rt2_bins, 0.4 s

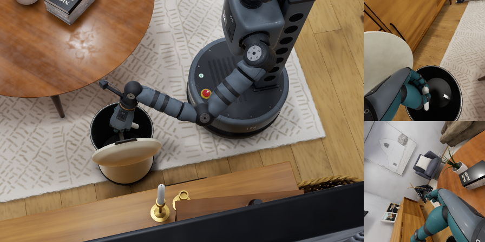R 447 -117 831, 66 75 4, 74 -63 -24, 96, tips 15 -12 123, 21 106 124, 4 106 125, -13 107 122, -28 104 102. L 558 183 456, -2 -37 -93, -56 -77 32, 10, tips 16 -34 124, 21 -59 126, 4 -60 126, -12 -54 122, -27 -56 109. Camera 587 965 2254, -13 -37 -92, -97 22 5

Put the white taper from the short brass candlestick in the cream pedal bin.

0 128 128 97 128 128 128 0 128 128 128 128 128 128 128 128 128 128 128 128 128 128 128 128 128 97 128 128 128 255 128 128 128 128 128 128 128 129 127 128 128 128 128 128 128
